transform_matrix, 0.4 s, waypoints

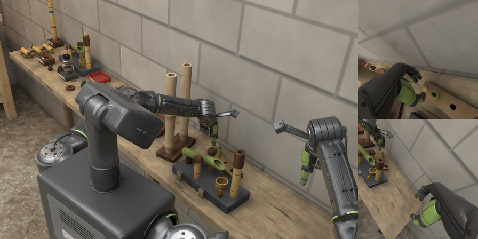R 460 -302 311, -4 0 -100, 97 23 -4, 46, tips 15 16 124, 24 77 125, 6 77 125, -10 40 66, -22 39 60. L 708 145 85, 8 -12 -99, -83 -55 0, 36, tips 15 -21 124, 24 -72 125, 6 -72 125, -10 -40 66, -22 -39 60. Base. Camera -389 -515 971, 67 52 -53, 63 -78 4
right matrix: -0.232 0.972 -0.037 0.460 0.973 0.232 -0.003 -0.302 0.005 -0.037 -0.999 0.311; gripper: 0.046; thumb: 0.015 0.016 0.124; index: 0.024 0.077 0.125; middle: 0.006 0.077 0.125; ring: -0.010 0.040 0.066; little: -0.022 0.039 0.060
left matrix: 0.547 -0.833 0.075 0.708 -0.825 -0.553 -0.122 0.145 0.143 0.005 -0.990 0.085; gripper: 0.036; thumb: 0.015 -0.021 0.124; index: 0.024 -0.072 0.125; middle: 0.006 -0.072 0.125; ring: -0.010 -0.040 0.066; little: -0.022 -0.039 0.060
base: 0.000 0.000 0.000

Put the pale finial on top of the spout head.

right matrix: -0.233 0.972 -0.037 0.460 0.973 0.233 -0.005 -0.301 0.004 -0.037 -0.999 0.311; index: 0.024 0.078 0.126; little: -0.021 0.039 0.060
left matrix: 0.550 -0.831 0.082 0.710 -0.822 -0.556 -0.121 0.145 0.146 -0.001 -0.989 0.074; ring: -0.010 -0.041 0.065; little: -0.021 -0.039 0.060
